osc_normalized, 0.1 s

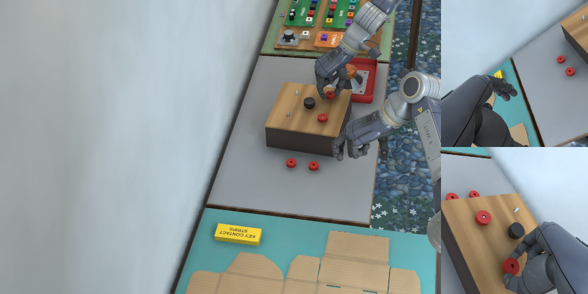R 491 -153 100, 0 1 -100, 92 39 0, 11, tips 13 28 124, 15 64 125, 7 45 63, -10 43 56, -22 42 51. L 401 184 191, 0 0 -100, -100 0 0, 84, tips 15 3 125, 24 -96 125, 7 -96 125, -10 -40 66, -21 -39 59. Base. Camera 424 1342 1288, 19 -71 -67, -98 -17 -10

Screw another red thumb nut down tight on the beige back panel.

[0.000, -0.001, 0.003, -0.004, -0.002, -0.267, 1.00, 0.007, 0.000, 0.002, 0.000, 0.000, 0.000, 0.000, 0.000, 0.000, 0.000, 0.000, 0.000, 0.000, 0.000, 0.000, 0.000, 0.000, 0.000, 0.000, 0.000, 0.000, -0.75, 0.000, 0.000, 0.000, 0.000, 0.000, 0.000, 0.000, 0.000, 0.000, 0.000, 0.000, 0.000, 0.000, 0.000, 0.000, 0.000, 0.000, 0.000]
